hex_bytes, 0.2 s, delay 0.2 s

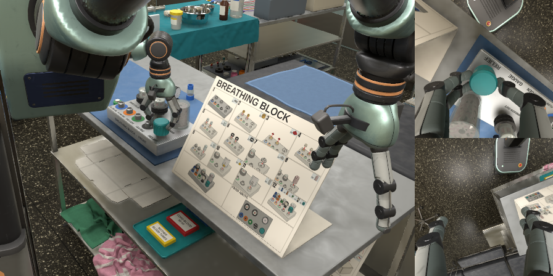R 227 374 511, 0 100 0, -35 0 94, 126, tips 0 -75 146, 12 74 147, -12 74 147. L -102 638 1159, 2 100 -3, -96 3 29, 39, tips 0 29 145, 12 -28 146, -12 -27 147. Base. Camera 736, 3 51 86, 100 -6 0

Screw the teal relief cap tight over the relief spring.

8008008008008008000008008008008008008008008008007F080780B7E0825CF9CE3800800800800800800800800800800800800
